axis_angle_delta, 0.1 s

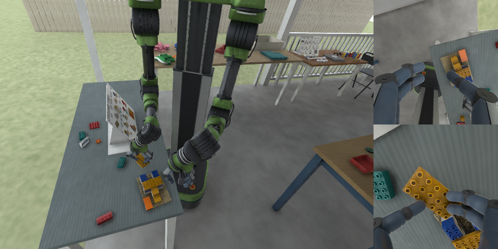R 395 -167 61, 0 1 -100, -22 97 1, 32, tips 0 -24 129, 12 24 131, -12 24 131. L 582 90 253, 1 0 -100, 18 -98 0, 37, tips 0 27 145, 12 -27 147, -12 -27 146. Base. Camera 968 157 879, -75 -12 -65, -22 97 8

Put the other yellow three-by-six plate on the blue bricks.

right position: 3.2 1.4 0.9; rotation: -0.02 -0.01 1.00 32.1; gripper: 1.7; thumb: 0.0 1.5 -0.8; index: 0.0 -1.2 -0.5; middle: 0.0 -1.2 -0.5
left position: 0.0 0.0 0.0; gripper: 3.7; thumb: 0.0 0.0 0.0; index: 0.0 0.0 0.0; middle: 0.0 0.0 0.0
base: 0.0 0.0 0.0
